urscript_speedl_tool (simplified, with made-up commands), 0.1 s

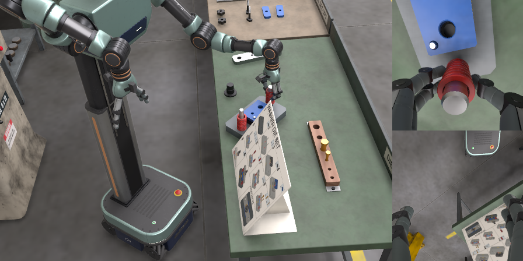R -291 998 1126, 0 100 0, 54 0 84, 126, tips 0 -75 146, 12 74 147, -12 74 147. L 237 1338 1573, 0 100 -3, -50 3 87, 33, tips 0 26 145, 12 -24 146, -12 -24 146. Base. Camera 2358, -5 70 71, 100 7 0

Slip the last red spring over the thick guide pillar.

right: speedl(in_tool([0.000, 0.000, 0.000, 0.00, 0.00, 0.00]), a=5)
right: rq_move(0)
right: set_thumb([0.000, 0.000, 0.000])
right: set_index([0.000, 0.000, 0.000])
right: set_middle([0.000, 0.000, 0.000])
left: speedl(in_tool([-0.003, 0.005, 0.052, 0.00, 0.00, 0.00]), a=5)
left: rq_move(219)
left: set_thumb([0.000, 0.000, 0.000])
left: set_index([0.000, 0.000, 0.000])
left: set_middle([0.000, 0.000, 0.000])
set_base([0.000, 0.000, 0.00])
